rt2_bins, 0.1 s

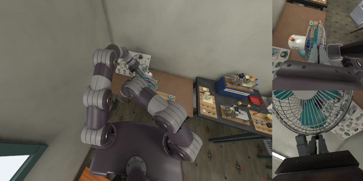R 526 80 309, 95 -28 -13, 11 70 -70, 12. L 537 28 342, -13 -62 -77, -98 20 1, 8. Base. Camera 14 8 897, 54 7 -84, 12 -99 0

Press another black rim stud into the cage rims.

0 130 128 128 128 128 128 255 128 128 127 128 128 128 255 128 128 128
